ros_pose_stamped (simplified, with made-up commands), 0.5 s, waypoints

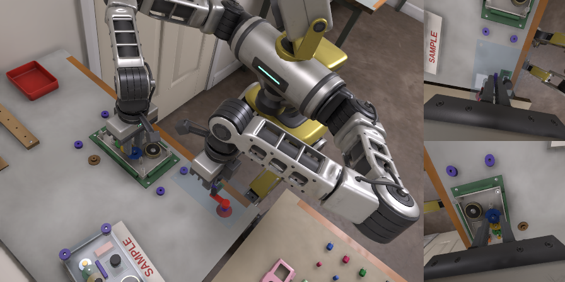R 454 -90 58, 0 0 -100, 99 15 0, 24. L 393 114 114, 0 1 -100, -99 -15 0, 6. Base. Camera 719 316 737, -51 -36 -78, -74 65 18
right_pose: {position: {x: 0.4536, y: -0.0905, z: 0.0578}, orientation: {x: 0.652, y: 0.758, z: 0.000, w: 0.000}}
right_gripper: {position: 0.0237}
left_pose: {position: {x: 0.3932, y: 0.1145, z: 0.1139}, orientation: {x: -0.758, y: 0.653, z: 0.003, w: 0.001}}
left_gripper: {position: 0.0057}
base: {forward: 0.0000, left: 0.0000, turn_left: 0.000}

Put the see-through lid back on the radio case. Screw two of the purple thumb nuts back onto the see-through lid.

right_pose: {position: {x: 0.5515, y: -0.2067, z: 0.0685}, orientation: {x: 0.649, y: 0.761, z: 0.001, w: 0.000}}
right_gripper: {position: 0.0287}
left_pose: {position: {x: 0.4276, y: -0.0631, z: 0.1143}, orientation: {x: -0.758, y: 0.653, z: 0.002, w: 0.001}}
left_gripper: {position: 0.0001}
base: {forward: -0.0001, left: -0.0001, turn_left: 0.000}
